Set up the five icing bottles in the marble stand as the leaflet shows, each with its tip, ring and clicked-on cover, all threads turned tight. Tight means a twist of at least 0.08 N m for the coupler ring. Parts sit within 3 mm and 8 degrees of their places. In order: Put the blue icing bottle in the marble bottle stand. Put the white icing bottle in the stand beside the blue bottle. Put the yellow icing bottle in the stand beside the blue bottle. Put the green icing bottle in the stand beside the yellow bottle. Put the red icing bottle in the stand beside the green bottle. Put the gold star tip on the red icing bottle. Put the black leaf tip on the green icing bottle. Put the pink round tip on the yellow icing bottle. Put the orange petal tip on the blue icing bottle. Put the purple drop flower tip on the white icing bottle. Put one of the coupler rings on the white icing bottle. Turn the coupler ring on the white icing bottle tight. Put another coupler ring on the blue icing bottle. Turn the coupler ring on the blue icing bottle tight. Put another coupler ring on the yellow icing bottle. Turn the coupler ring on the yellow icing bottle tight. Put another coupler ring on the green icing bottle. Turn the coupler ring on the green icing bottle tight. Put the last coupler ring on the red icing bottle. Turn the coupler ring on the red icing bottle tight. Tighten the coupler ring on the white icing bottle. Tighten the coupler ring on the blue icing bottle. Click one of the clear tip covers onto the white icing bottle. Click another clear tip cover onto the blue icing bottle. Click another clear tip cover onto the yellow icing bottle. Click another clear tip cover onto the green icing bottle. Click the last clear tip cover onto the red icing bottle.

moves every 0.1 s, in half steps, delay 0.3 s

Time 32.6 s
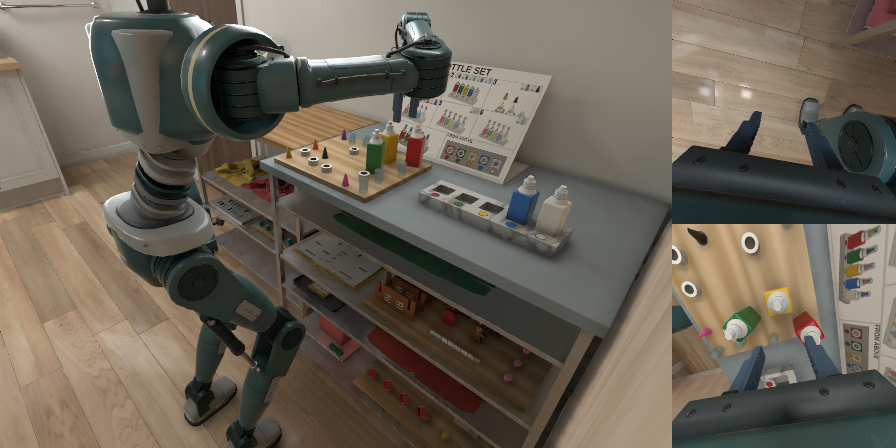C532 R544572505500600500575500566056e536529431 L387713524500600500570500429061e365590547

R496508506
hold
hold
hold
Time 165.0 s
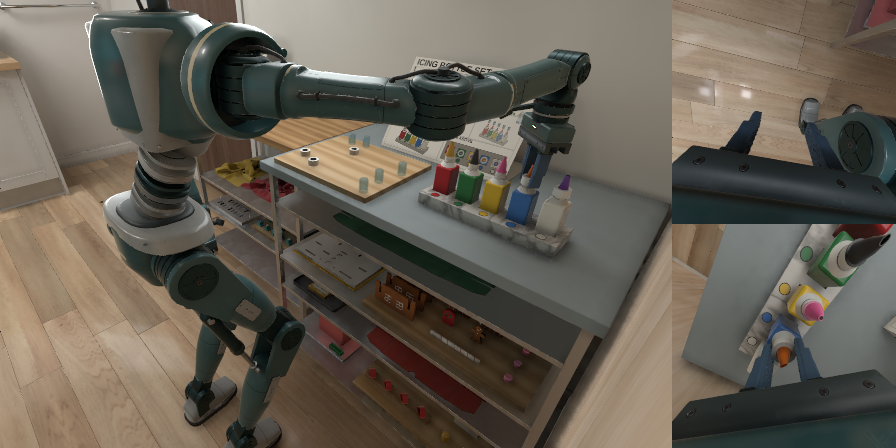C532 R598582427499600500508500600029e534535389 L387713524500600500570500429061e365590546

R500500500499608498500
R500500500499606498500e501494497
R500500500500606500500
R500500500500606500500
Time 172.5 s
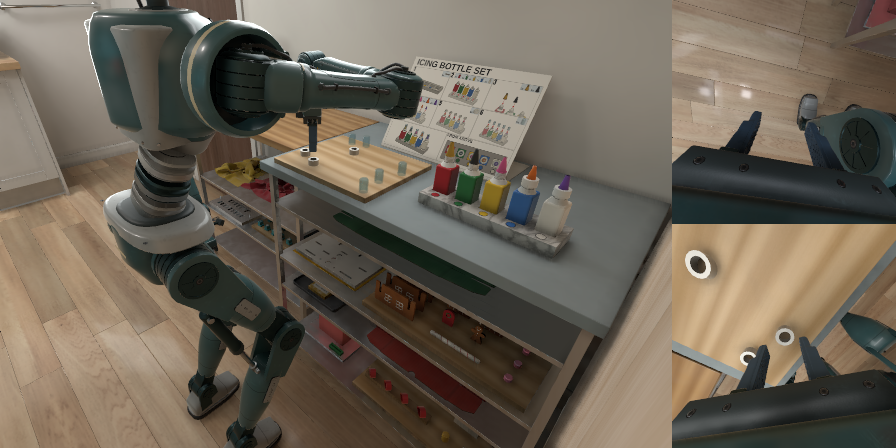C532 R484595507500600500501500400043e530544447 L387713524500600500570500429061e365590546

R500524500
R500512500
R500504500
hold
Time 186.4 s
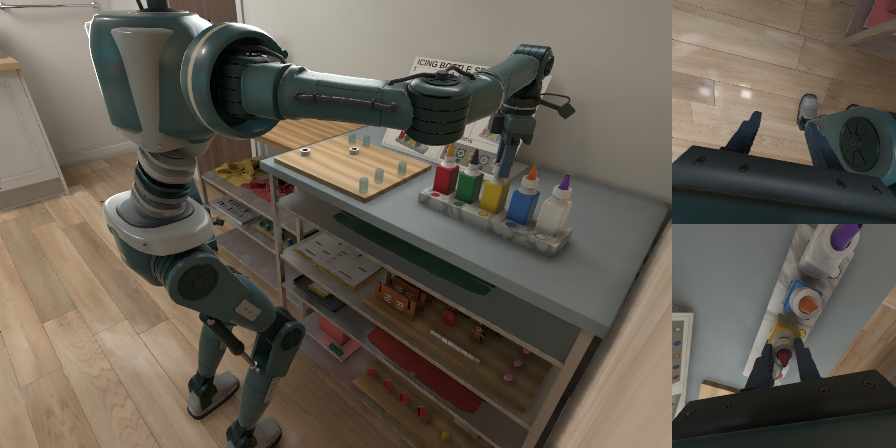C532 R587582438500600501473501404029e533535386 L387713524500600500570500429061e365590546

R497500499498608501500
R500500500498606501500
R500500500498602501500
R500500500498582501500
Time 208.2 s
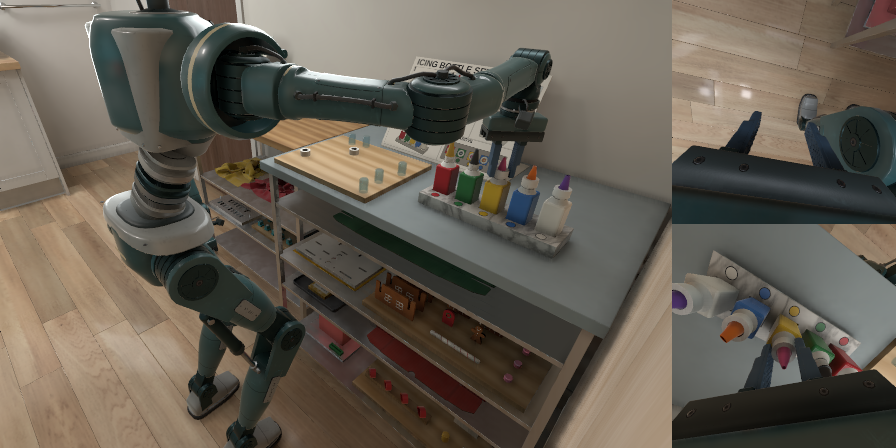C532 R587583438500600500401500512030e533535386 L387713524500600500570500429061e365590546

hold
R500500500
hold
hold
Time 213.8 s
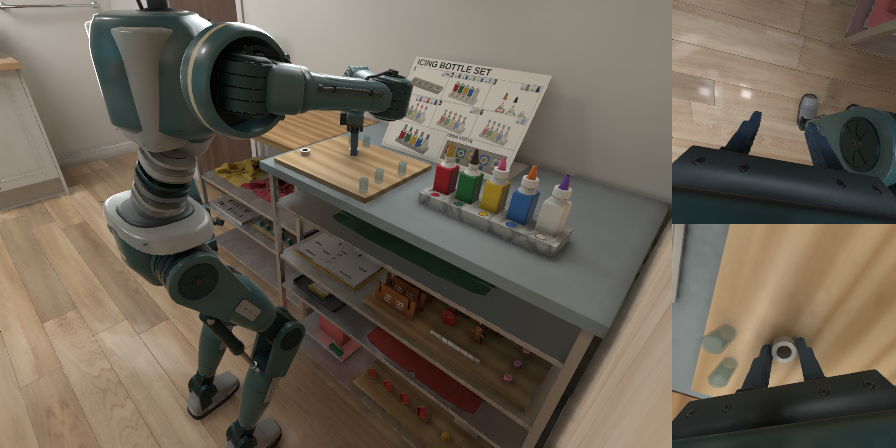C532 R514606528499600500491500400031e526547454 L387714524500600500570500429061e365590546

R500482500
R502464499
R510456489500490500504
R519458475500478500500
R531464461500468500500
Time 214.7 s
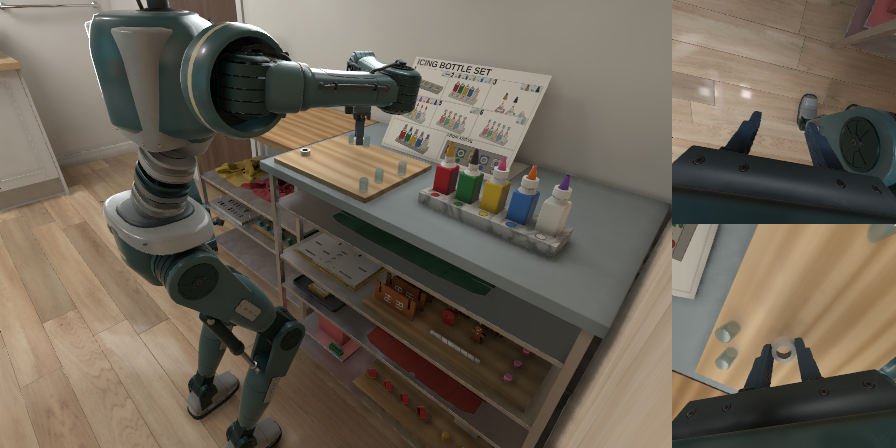C532 R518595523500600500506500400030e530542448 L387714524500600500570500429061e365590546

R543478445500462500500
R542478447498462501500
R542476447498462501500
R542476447500462500500
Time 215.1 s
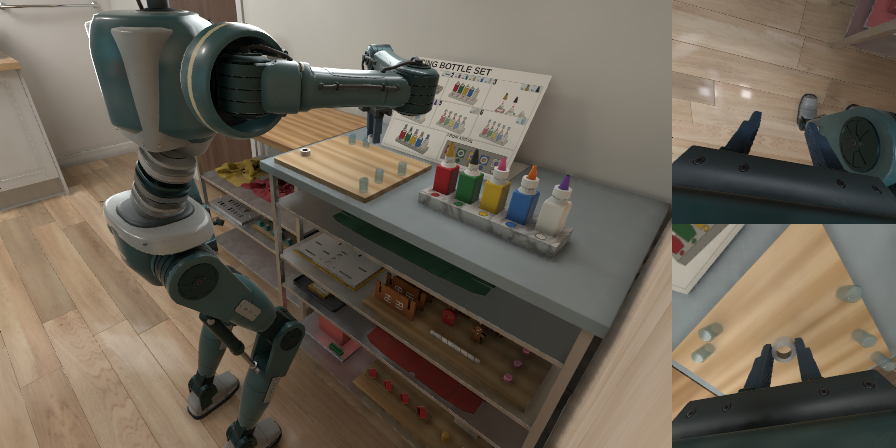C532 R527590511500600501534501406030e535539436 L387714524500600500570500429061e365590546

R543478447500462500500
R543478447500464500500
R542478447500464500500
R542478447500462500500
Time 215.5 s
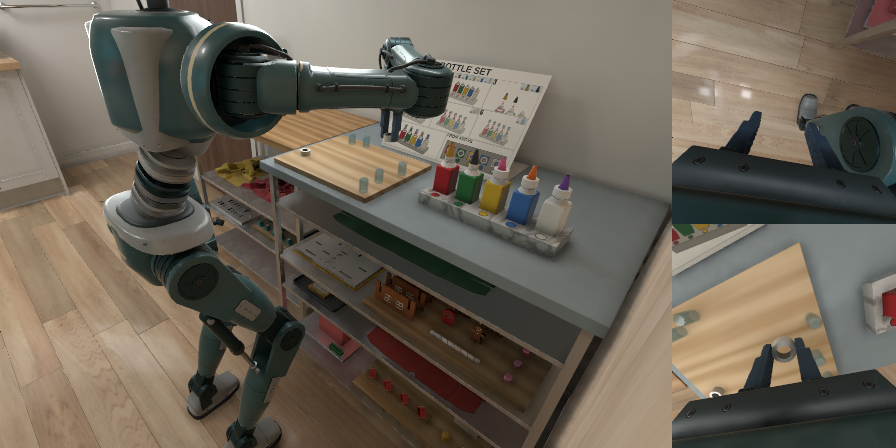C532 R537584499499600501560501420030e537537424 L387714524500600500570500429061e365590546

R543478447500462500500
R543476445500462500500
R541476446500462500500
R542478447499462498500
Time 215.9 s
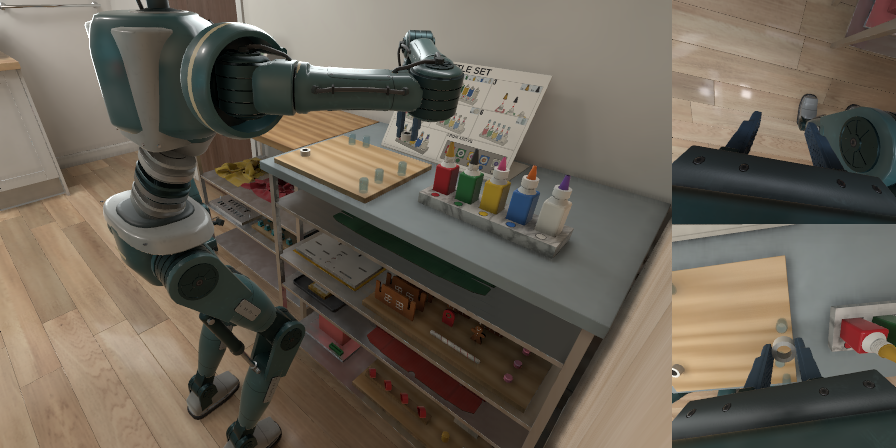C532 R546580487499600501580501440030e538535413 L387714524500600500570500429061e365590546

R543478447497462499500
R543476447498462501500
R543476447500462500500
R543478447500462500500
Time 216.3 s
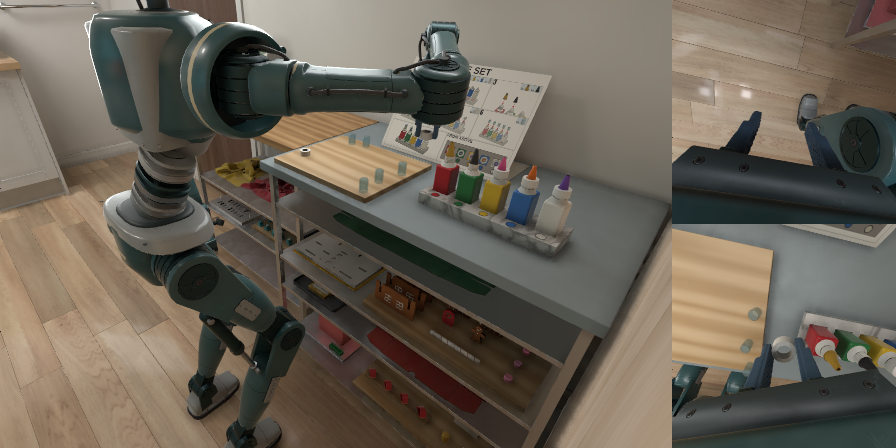C532 R556575475500600501594501466030e537533403 L387714524500600500570500429061e365590546

R543478445500462500500
R543480447500462500500
R542484447500462500500
R537496452500466500500
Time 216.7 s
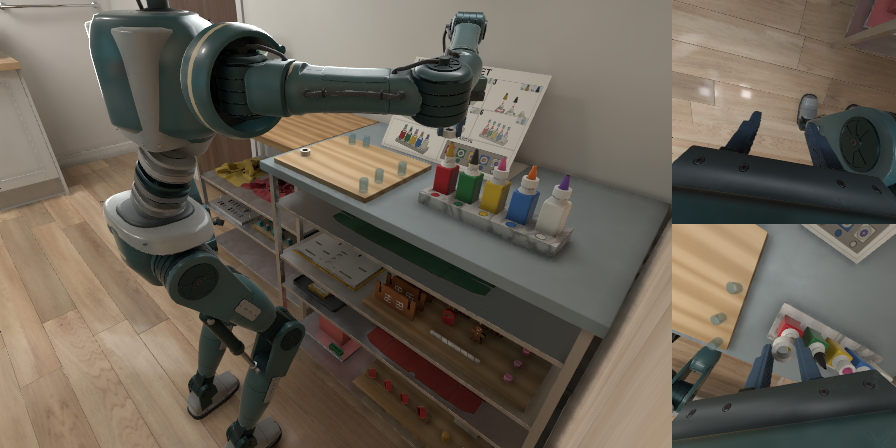C532 R565569463499600500600501495030e536532396 L387713524500600500570500429061e365590546

R529508462500472500500
R517520479500480500500
R506524493499486498500
R500516500
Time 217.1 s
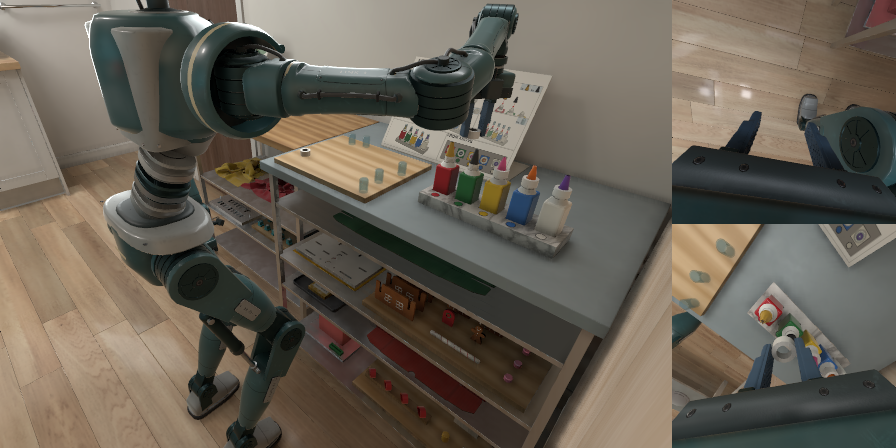C532 R574566452499600501597501523030e534531391 L387713524500600500570500429061e365590546

hold
hold
hold
hold
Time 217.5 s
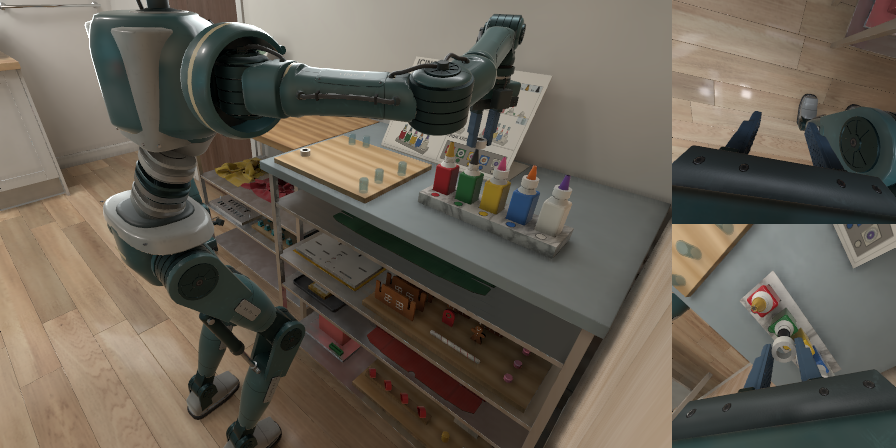C532 R576570449500600500594500534030e534532389 L387713524500600500570500429061e365590546

R500516500
R501530502
R500538500
R500536500
R500530500
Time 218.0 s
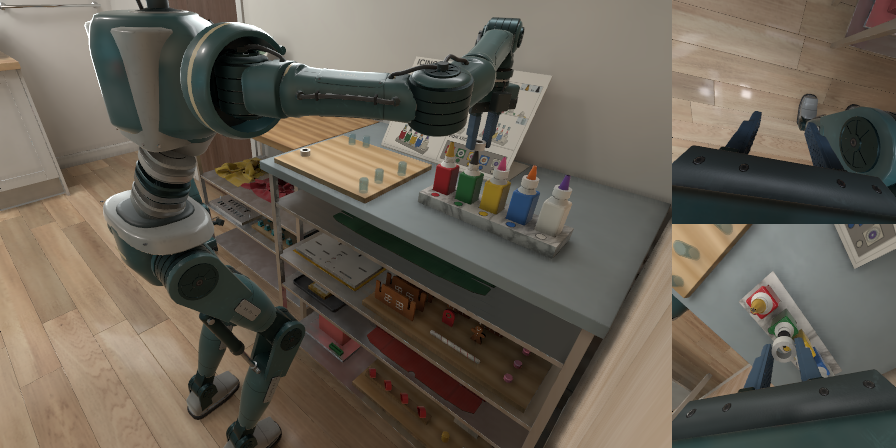C532 R576573449500600500594500533030e534533389 L387714524500600500570500429061e365590546

R500520500
R500510500
R498502501500506500500e501494497
R498502501501542502500e502492499
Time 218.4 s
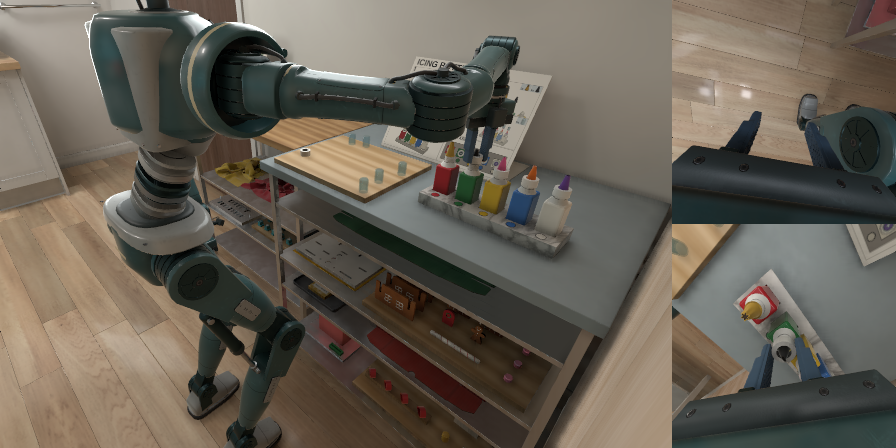C532 R576580449500600500594500533030e534535388 L387713524500600500570500429061e365590546

R498502501501582502500
R498502501498598501500
R498502501498602501500
R498502501500602500500
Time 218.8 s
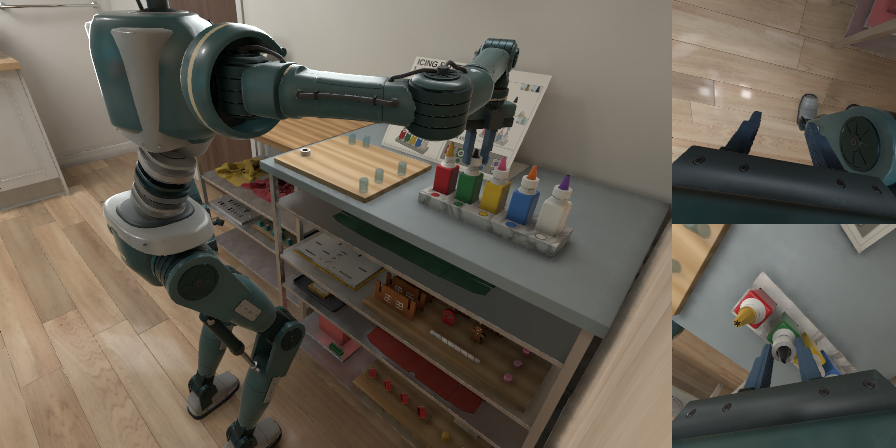C532 R576580449500600501599500511030e533534388 L387714524500600500570500429061e365590546

R500502500500600500500
R500502500501602502500
R498502501500600500500
R498502501500602500500
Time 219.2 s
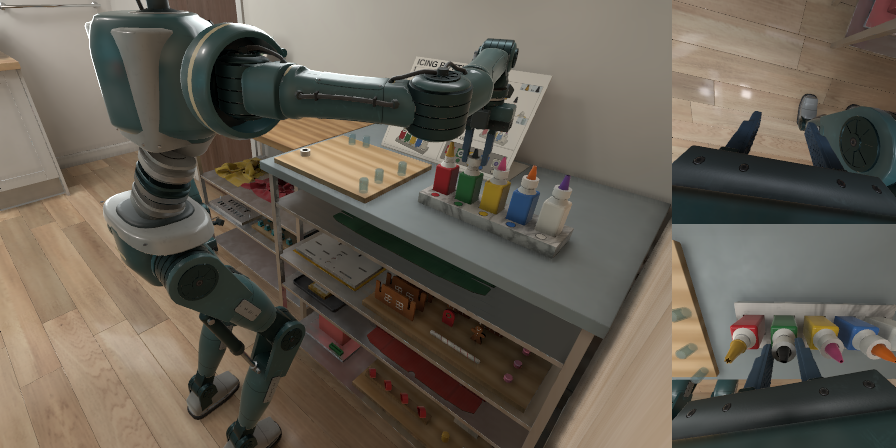C532 R576580449500600500579500438030e534534388 L387713524500600500570500429061e365590546

R500502500500602500500e502494499
R500502500500602500500
R500502500500600500500
R500502500500602500500
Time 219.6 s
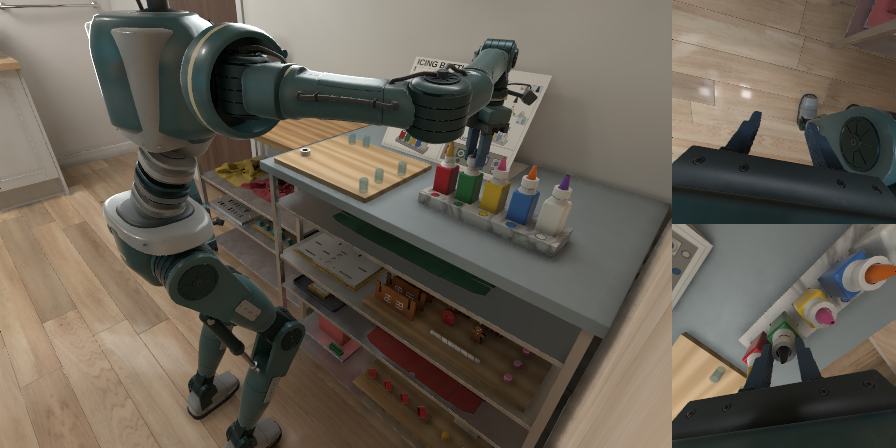C532 R576580449500600500503500400030e534534388 L387713524500600500570500429061e365590546

R500502500498602501500
R500502500498600501500
R500502500500600500500
R500504500500602500500
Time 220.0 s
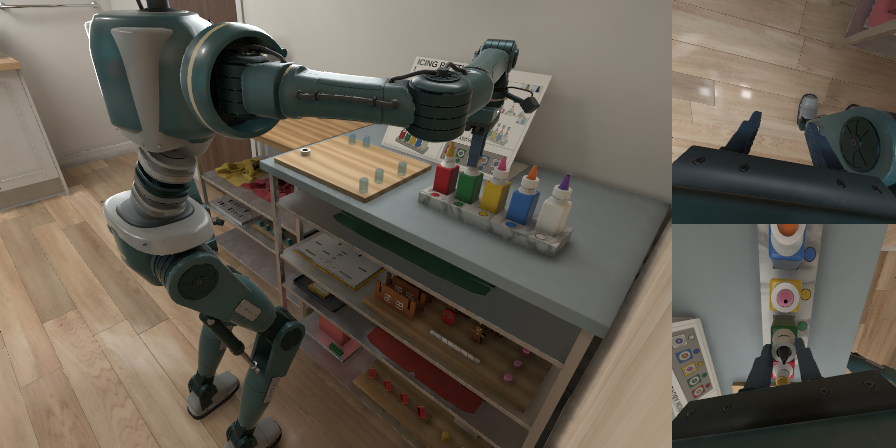C532 R576581449500600501440501420030e533535388 L387714524500600500570500429061e365590546

R500502500498598501500
R500502500498578501500e501496502
R498502501501552502510
R498502501501526502505
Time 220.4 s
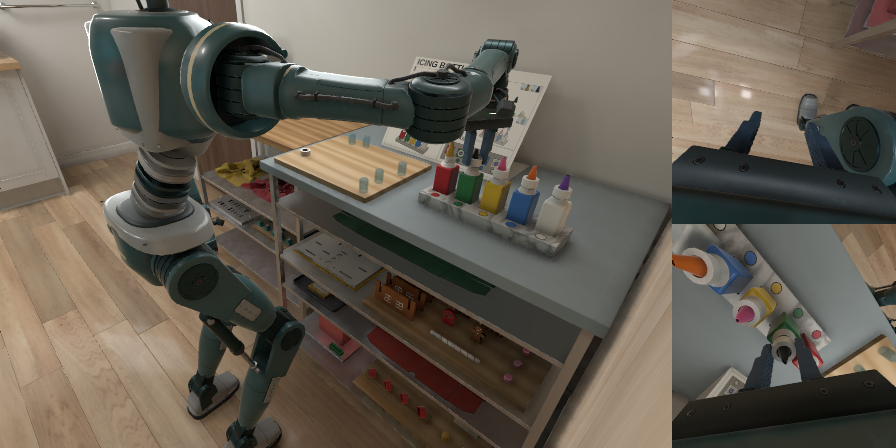C532 R576581449500600501401500484030e533535388 L387713524500600500570500429061e365590546

hold
hold
hold
hold
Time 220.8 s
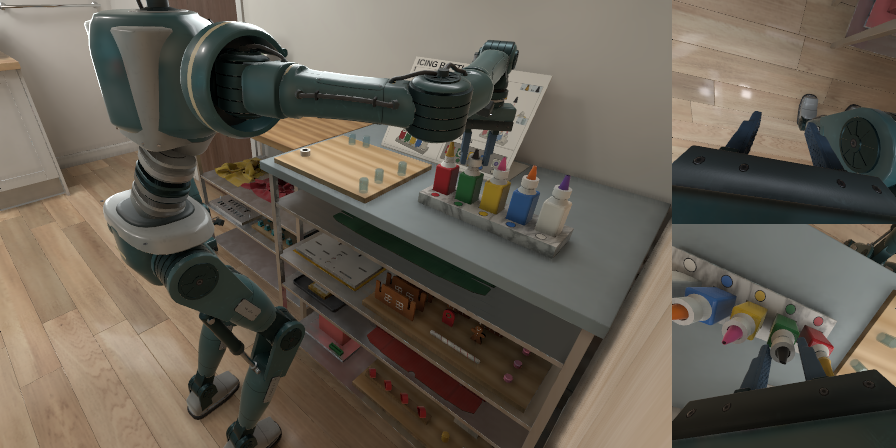C532 R576581449499600500402499518035e534535388 L387714524500600500570500429061e365590546

R500500500500454500500
R500500500500408500500
R500500500500394500500
R500500500500394500500
R500500500500392500500
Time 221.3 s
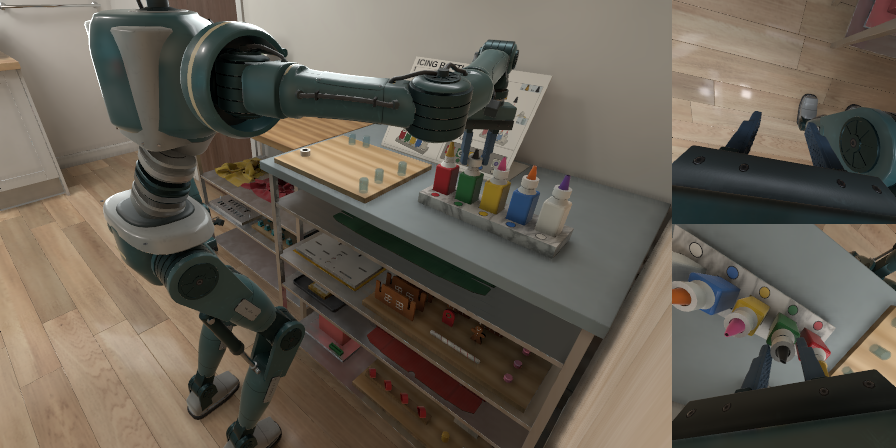C532 R576581449499600500401500483035e534535388 L387713524500600500570500429061e365590546

R500500500501392502500
R500500500501394502500e501494497
R502502499500394500500
R502500499502392499500
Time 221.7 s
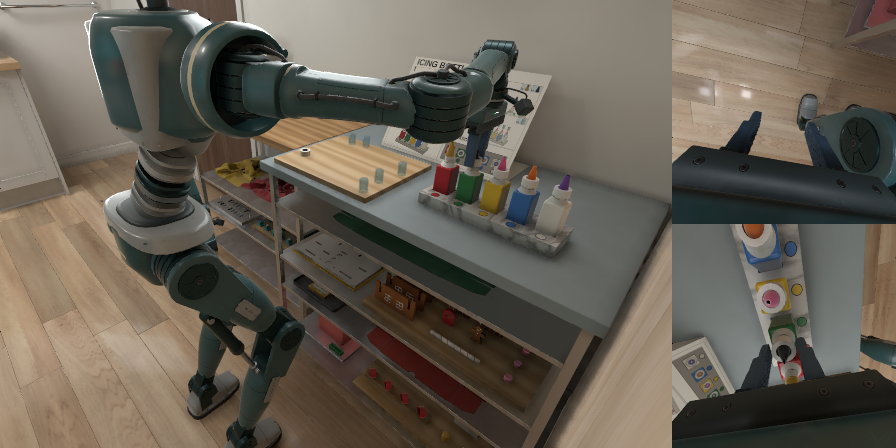C532 R576581449500600500437500423035e534535388 L387713524500600500570500429061e365590546

R500500500503392501500
R500500500501392502500
R500500500500392500500
R500500500500392500500
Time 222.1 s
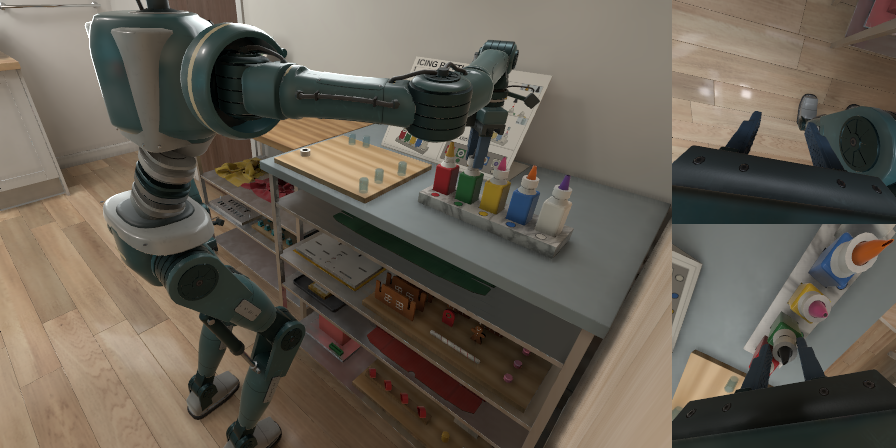C532 R576581449499600501523501403035e534535388 L387713524500600500570500429061e365590546

R500500500500392500500
R500500500500394500500e501494497
R500500500501394502500
R500500500501394502500
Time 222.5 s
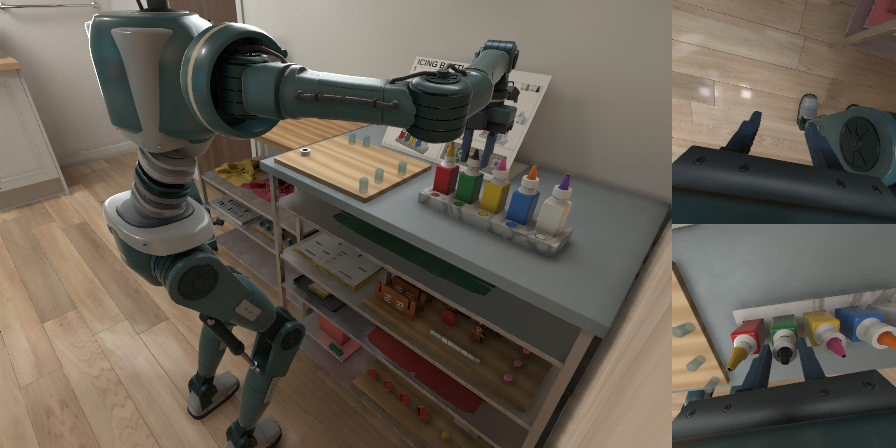C532 R576581449500600500582500443035e534535388 L387713524500600500570500429061e365590546

R500500500501392502500
R500500500500392500500
R500500500502394499500
R500500500501392502500
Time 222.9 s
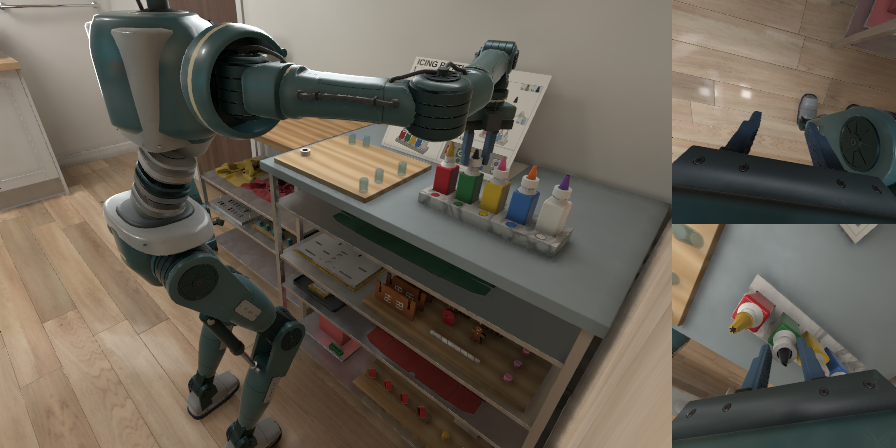C532 R576581449499600500595501531035e534535388 L387713524500600500570500429061e365590546

R500500500501392502500
R500500500501394502500e502494499
R500500500500394500500
R500500500500392500500
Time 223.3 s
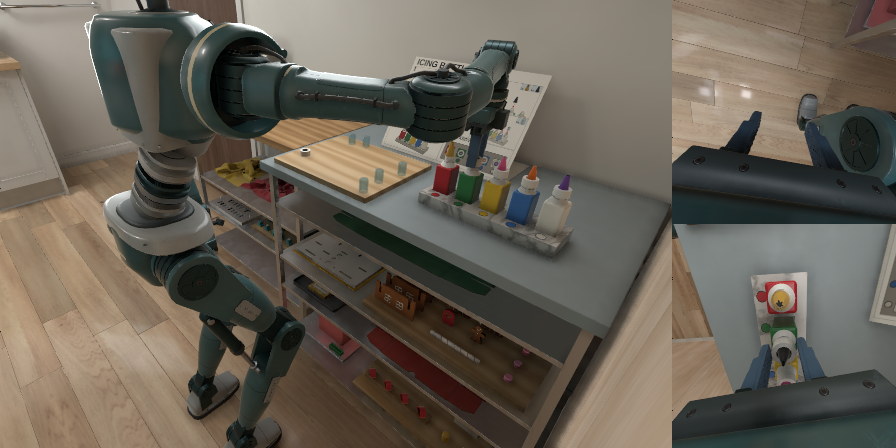C532 R576581449499600500551500586035e534535388 L387713524500600500570500429061e365590546

R500500500500396500500
R500500500501418502500
R500500500501446502500
R500500500500472500500
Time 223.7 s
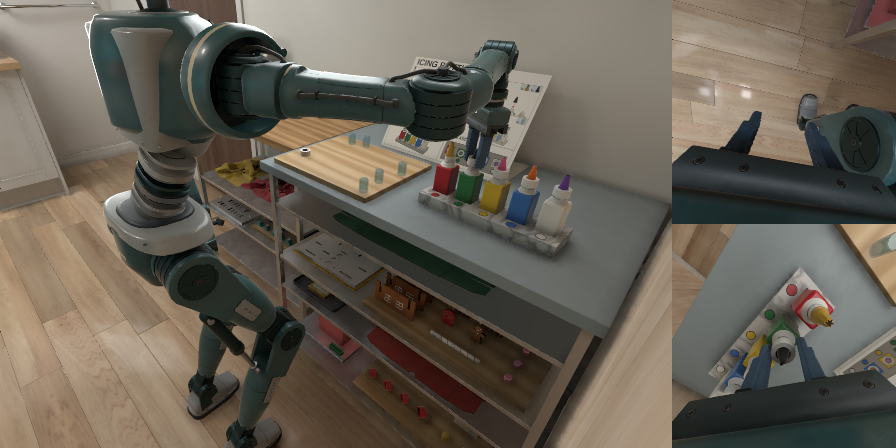C532 R576581449500600500473500596035e534534388 L387714524500600500570500429061e365590546

hold
hold
R500500500500500500488
hold
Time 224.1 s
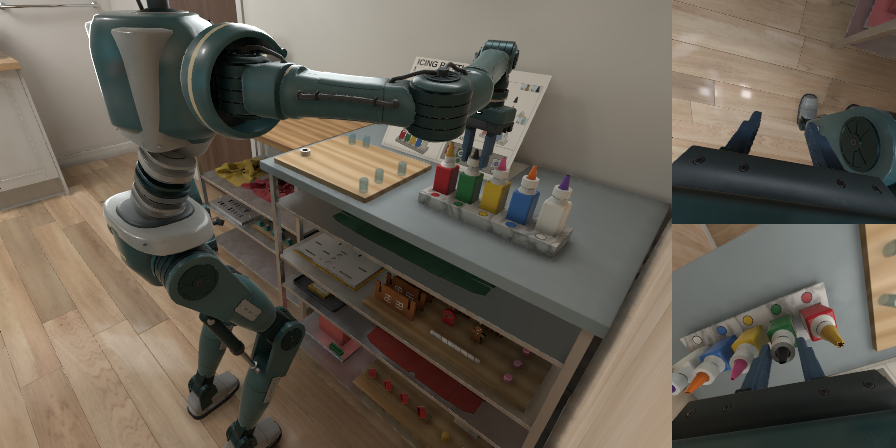C532 R576581449499600500441500581035e534535388 L387714524500600500570500429061e365590546

hold
hold
hold
hold
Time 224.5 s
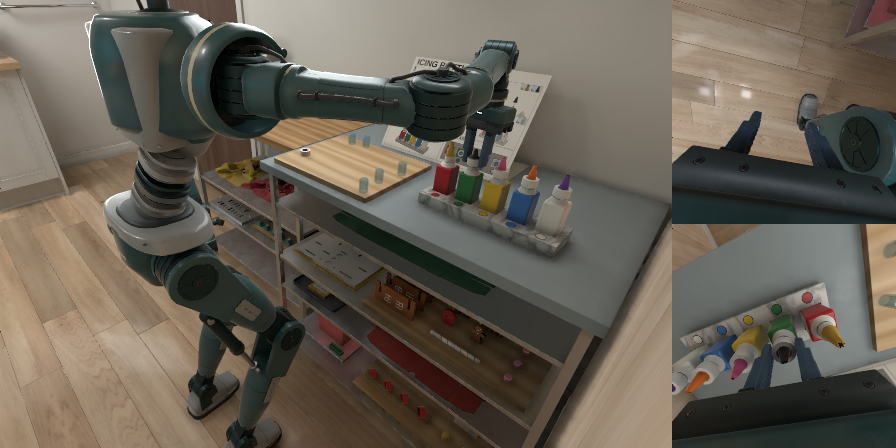C532 R576581449500600500441500581030e534535388 L387713524500600500570500429061e365590546

R500500500500546500500
R500500500500592500500
R500500500500608500500
R500500500499606498500e501494497
R500500500499606498500
R500500500500608500500
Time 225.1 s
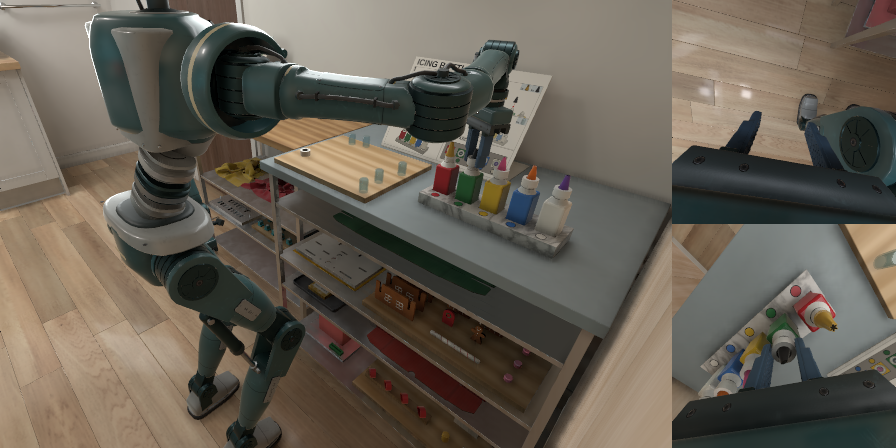C532 R576581449499600500482500598030e534535388 L387713524500600500570500429061e365590546

R500500500500608500500
R498500501498608501500
R498500501498606501500
R497500499500608500500
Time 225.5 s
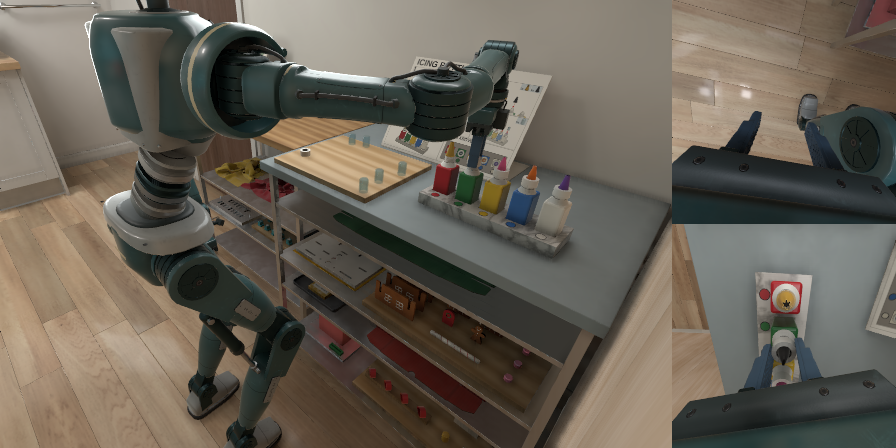C532 R577581449500600501560500580030e534534388 L387714524500600500570500429061e365590546

R497502499500608500500
R499502498498608501500e500496500
R500500500499608503500
R499500503500606500500
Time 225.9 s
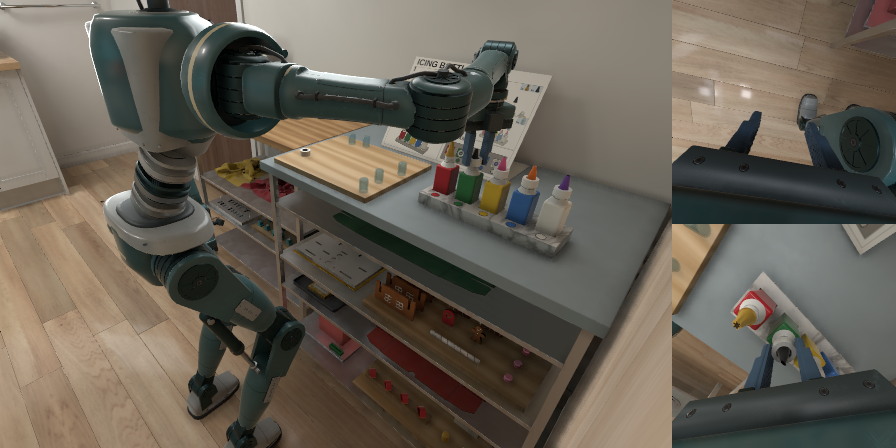C532 R576581449500600501599499511030e534535388 L387713524500600500570500429061e365590546

R498500501500606500500
R498500501500606500500
R500500500500608500500
R498500501500606500500e502496499
